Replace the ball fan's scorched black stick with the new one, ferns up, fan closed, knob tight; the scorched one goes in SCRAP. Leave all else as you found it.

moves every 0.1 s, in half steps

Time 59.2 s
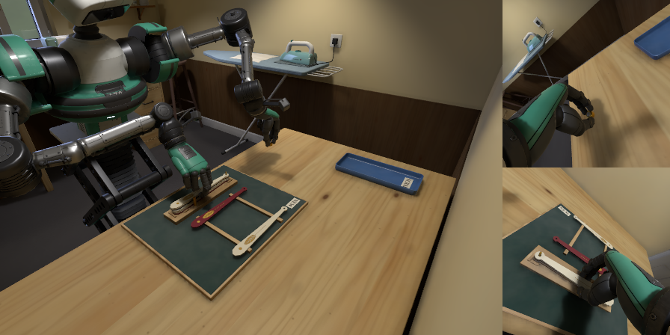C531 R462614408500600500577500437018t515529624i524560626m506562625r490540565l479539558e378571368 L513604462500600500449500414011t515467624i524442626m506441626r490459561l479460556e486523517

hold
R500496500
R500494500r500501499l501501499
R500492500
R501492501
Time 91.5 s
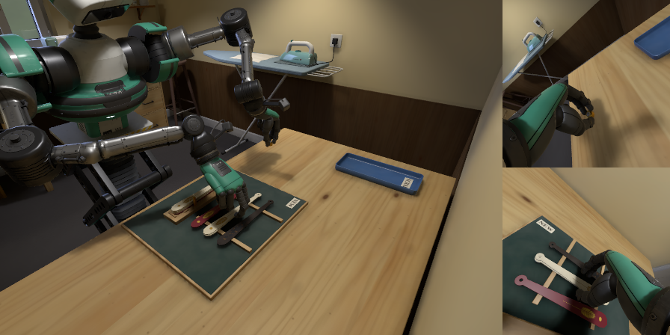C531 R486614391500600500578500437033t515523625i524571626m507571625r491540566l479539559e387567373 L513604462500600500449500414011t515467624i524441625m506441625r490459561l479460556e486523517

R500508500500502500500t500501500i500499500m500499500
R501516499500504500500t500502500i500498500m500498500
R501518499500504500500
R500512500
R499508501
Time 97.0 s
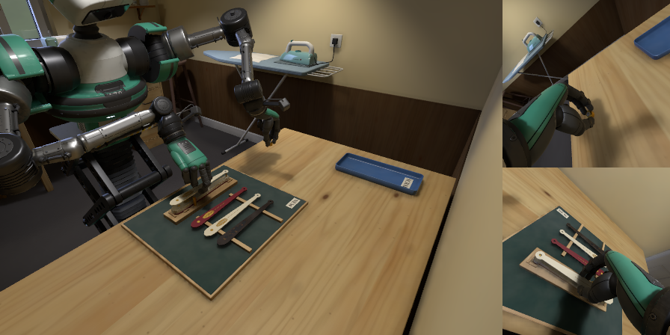C531 R462610408499600499577500437017t515531625i524562626m507564626r490541562l478539556e378569368 L513604462500600500449500414011t515467624i524441625m506441625r490459561l479460556e486523517

R500504500
hold
R500502500
R500502500
R500504500
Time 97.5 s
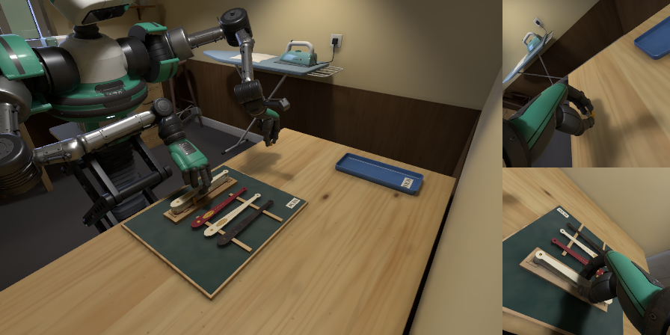C531 R462611408499600499577500437017t515531625i524562626m507564626r490541562l478539556e378569368 L513604462500600500449500414011t515467624i524441625m506441625r490459561l479460556e486523517

R499504499500498500500
hold
R500502497500498500500
R501504499
R500506500
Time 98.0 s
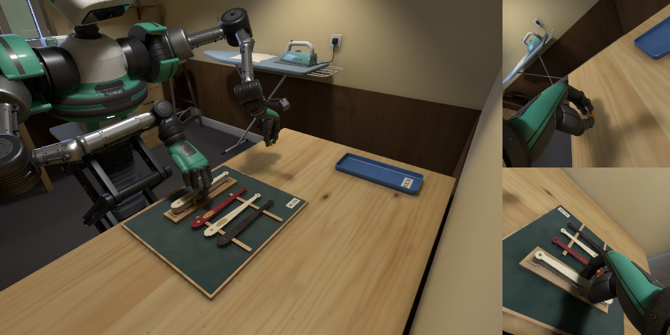C531 R462612408499600499578500438017t515531625i524562626m507564626r490541562l478539556e378570368 L513604462500600500449500414011t515467624i524441625m506441625r490459561l479460556e486523517

R500506500
R500508500
R500508500
hold
hold
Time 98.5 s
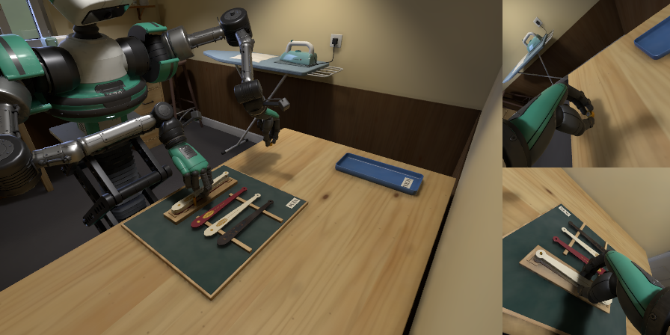C531 R463613408499600499578500438017t515531625i524562626m507563625r490541562l478539556e378570368 L513604462500600500449500414011t515467624i524441625m506441625r490459561l479460556e486523517

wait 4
Rt500502499i500499499
Rt500499500i500499500m500499500
Ri500501500m500501500
Rt500498500i500502500m500502500
Rt500498500i500503500m500503500
Rt500497500i500503500m500503500
Rt500496500i500505500m500504500r500500502l500500501
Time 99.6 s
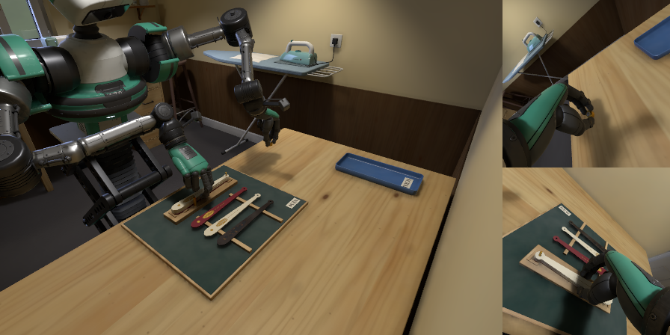C531 R462614408499600499578500438023t515528625i524565626m507566626r490541562l478539556e378570368 L513604462500600500449500414011t515467624i524441625m506441625r490459561l479460556e486523517

Rm500502500l500500502
Ri500502500r500500502
Rr500500502l501500502
R500492500t500501500i500499500m500499500
R500480500
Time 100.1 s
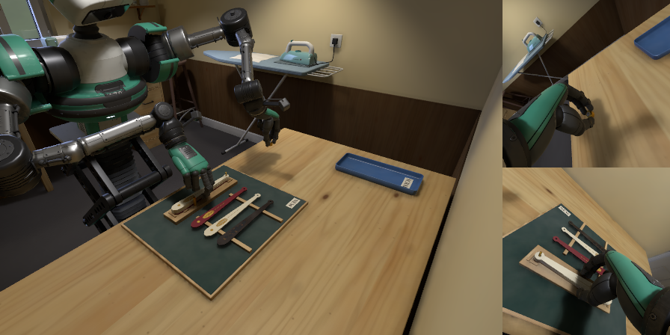C531 R463613408499600499578500438028t515525625i524568626m507568626r490541565l479539559e378570368 L513604462500600500449500414011t515467624i524441625m506441625r490459561l479460556e486523517

R503472506t500504499i500497499r500499501
R508474515t500506499i500497499m500498499r500500499l500500499
R514482522t500502500i500498500m500498500r500500501l500500501
R520492525500498500500t500503499i500499500m500498499r500500499l500500499
R521498527t500501500i500499500m500499500r500500501l500500501
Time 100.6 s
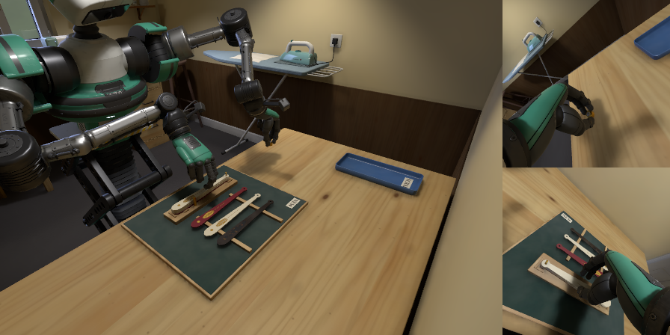C531 R466609412499600499579500438020t515530624i524565625m507565625r490540565l478539559e382568370 L513604462500600500449500414011t515467624i524441625m506441625r490459561l479460556e486523517

R521498529t500503500i500496500m500495500e529490514
R521498529501500499500t500503500i500496500e530484513
R521498529t500504500i500495500m500495500
R520498528t500504500i500495500m500495500
R520496528i500495500m500496500
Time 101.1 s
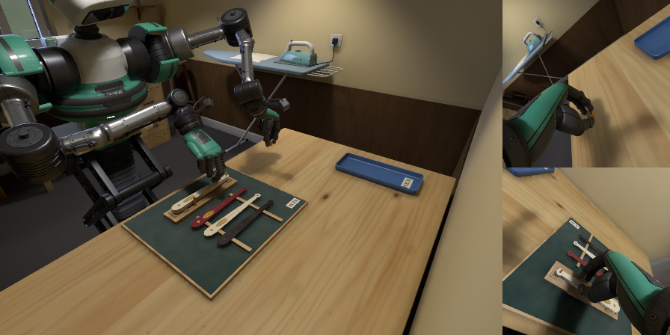C531 R471608419499600500579500438008t515535624i524558625m507559625r490541566l478539560e390566374 L513604462500600500449500414011t515467624i524441625m506441625r490459561l479460556e486523517

R520498528t500503500i500495500m500495500
R520500528t500504500i500495500m500495500e526482517
R514498522i500495500m500495500e522476510
R508498512t500504500i500496500m500495500e511482503
Rt499504500
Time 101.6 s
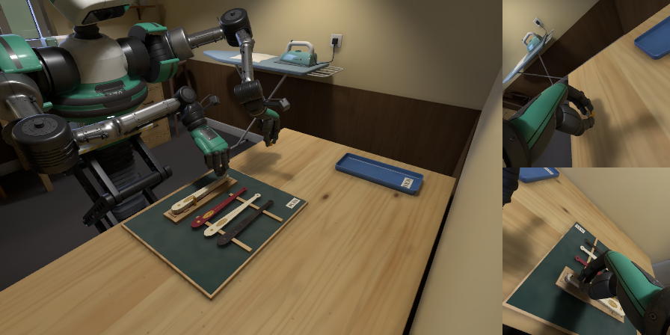C531 R474608424499600500579500438000t516540624i524552626m507552625r490541566l478539560e395563378 L513604463500600500449500414011t515467624i524441625m506441625r490459561l479460556e486523517

R501498499501500499500t500501500m500499500
R499500499t500503499i499497499m499498499r500500499l501500499
R499504499t500504499r500500497l501500498
R500508500l500500497
R500508500m500498499r500500497
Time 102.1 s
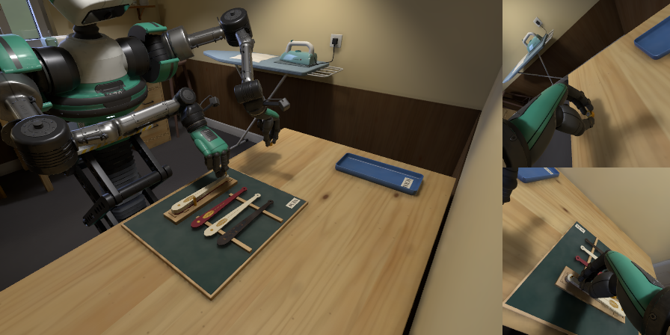C531 R474609424500600500579500438000t515541624i524550625m506550625r490541563l479539557e395563378 L513604462500600500449500414011t515467624i524441625m506441625r490459561l479460556e486523517

R500508500
R499508501l501500499
R500506500
hold
R500496500
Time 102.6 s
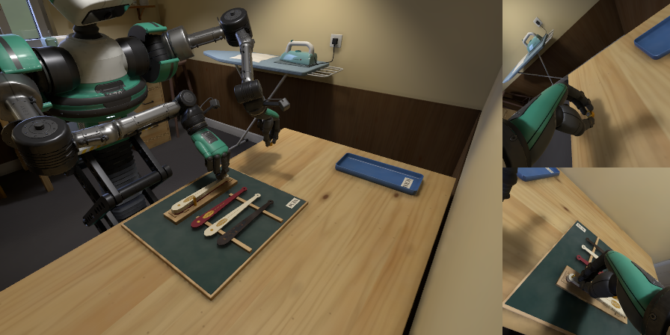C531 R474611424500600500579500438000t515541625i524550625m506550625r490540562l479539556e395564378 L513604462500600500449500414011t515467624i524441625m506441625r490459561l479460556e486523517

R499488501
R499484501
hold
hold
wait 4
R505496485t500501499i500500499m500500499
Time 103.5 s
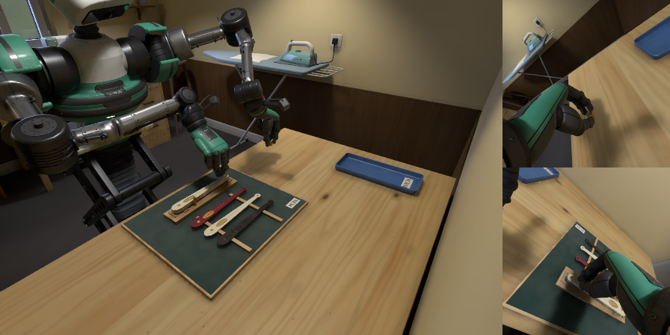C531 R474609424500600500579500438000t515541625i524550625m506550625r490540562l479539556e395563378 L513604462500600500449500414011t515467624i524441625m506441625r490459561l479460556e486523517

R512494465t500493500i501508501m500508501r500500501l500500501
R520498433t500485500i502516501m500512500r500500502l500500502
R529504409t500483500i501518500m500517500r500499503l500500503
R534508391i499513499m500514500r500500502l500500502
R537508389t500494500r500500502l500500502
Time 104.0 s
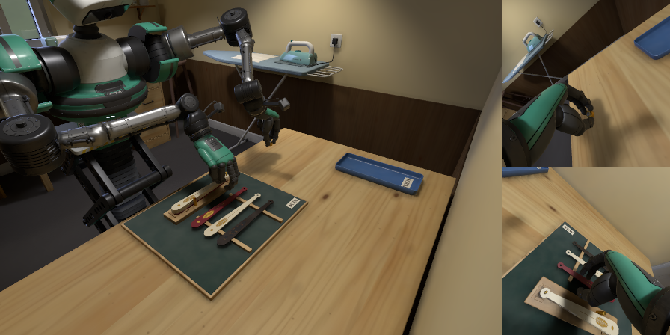C531 R480609407500600500579500438028t515525624i525568625m506567625r490540565l479539559e390561373 L513604462500600500449500414011t515467624i524441625m506441625r490459561l479460556e486523517

R532510398
R527514414
R517526447
R507534478
R500526497
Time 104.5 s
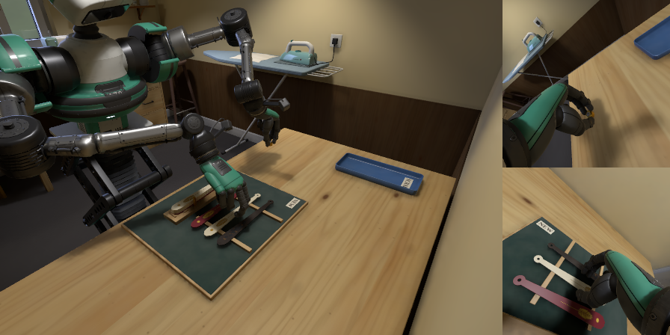C531 R486614390500600500579501438033t515523624i524571625m506571625r490540566l478539560e387561371 L513604462500600500449500414011t515467624i524441625m506441625r490459561l479460556e486523517

R499510501
hold
hold
R500500500
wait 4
R500506503t500501500i500499500m500499500
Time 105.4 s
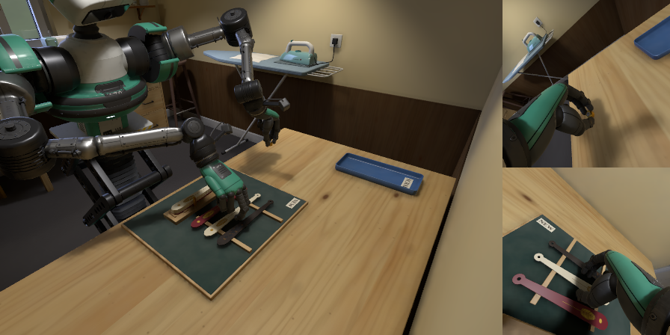C531 R486616390500600500579500438033t515523624i524571625m506571625r490540566l478539560e387562371 L513604462500600500449500414011t515467624i524441625m506441625r490459561l479460556e486523517

R500514503t500502500i500498500m500498500
R500518503500502500500t500504499i500499500m500498499l500500499
R500514500t500505499m500498499r500500498l500500498
R500508500t499500500m500499500r500500501l501500500
Rt500498501m500500501r500500501
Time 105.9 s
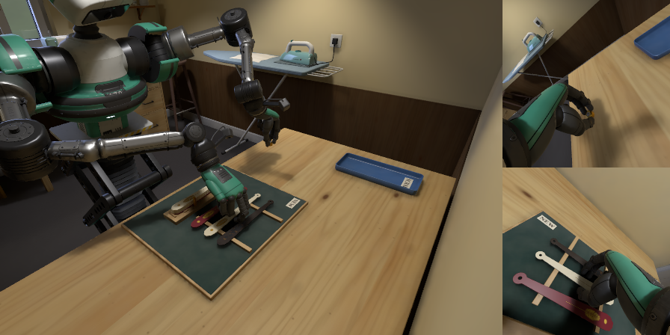C531 R486619390500600500578500438027t515527624i524569625m506568625r490540565l479539559e388563371 L513604462500600500449500414011t515467624i524441625m506441625r490459561l479460556e486523517

Rm500501501r500500501
Rt500504500i500496500m500496500
Rt500506500m500495500
R500500500t500506500i500496500m500495500
Rt500505500i500496500m500495500
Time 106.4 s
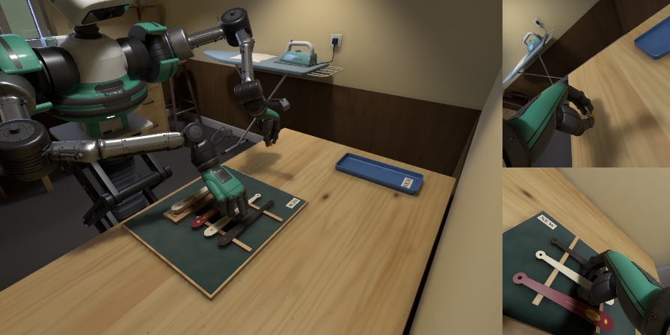C531 R486619390500600500578500438021t515529625i524566625m506564625r490540566l479539560e388563371 L513604462500600500449500414011t515467624i524441625m506441625r490459561l479460556e486523517

Rt500505500i500496500m500495500
Rt500500499i500496501m500500499
Rt500500499i500496500m500500499
Rt500505499i500500499m500497499
Rt501508499i500500499r500500498l500500498
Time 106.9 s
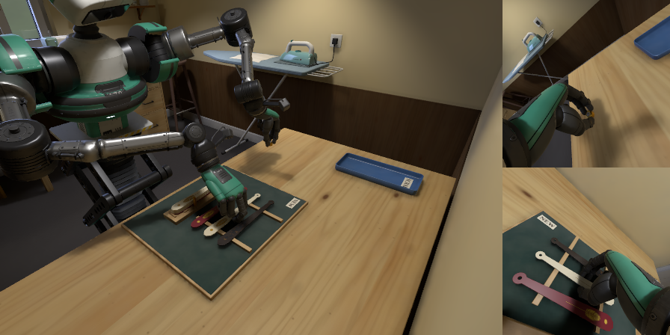C531 R486619390500600500578500438018t515529624i524561626m506563625r490540566l479539560e388563371 L513604462500600500449500414011t515467624i524441625m506441625r490459561l479460556e486523517

Rr500500497
Rt501506499l500500497
R500496500t500505499i499498500m500496499r500501498
R500492500r500501498
R500488500
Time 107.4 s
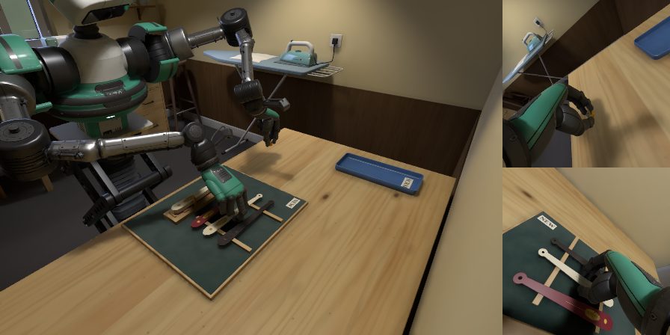C531 R486618390500600500578500438017t515531625i523563626m507562626r490541563l479539556e388563371 L513604462500600500449500414011t515467624i524441625m506441625r490459561l479460556e486523517

R500480500
R500470500e500496497
R496462504
R487458509
R471462521
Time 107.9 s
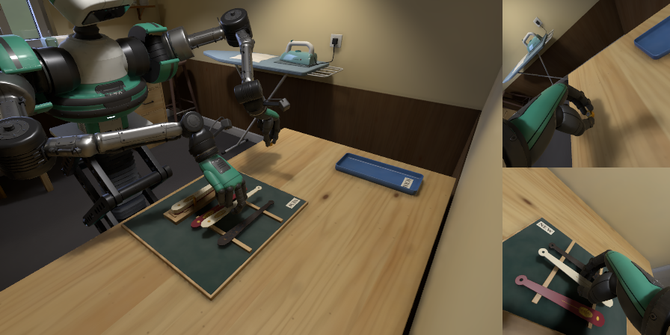C531 R485611391500600500578500438017t515531625i523563626m507562626r490541562l479539556e387561370 L514604462500600500449500414011t515467624i524441625m506441625r490459561l479460556e486523517

R448478538
R432494553500498500500
R423500558
R431502552
R446502541
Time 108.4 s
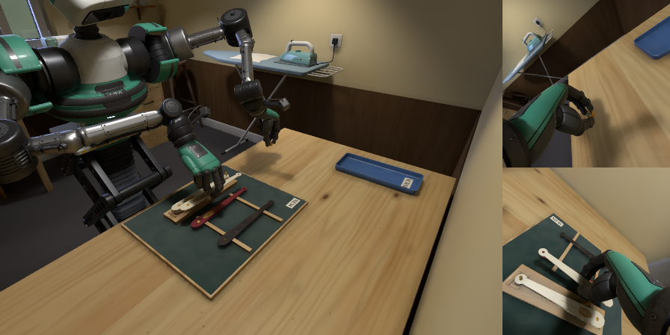C531 R470608402501600500579499438017t515531625i523563626m507562626r490541562l479539556e380561366 L513604462500600500449500414011t515467624i524441625m506441625r490459561l479460556e486523517

R466502528500498503500
hold
R496500504
hold
hold
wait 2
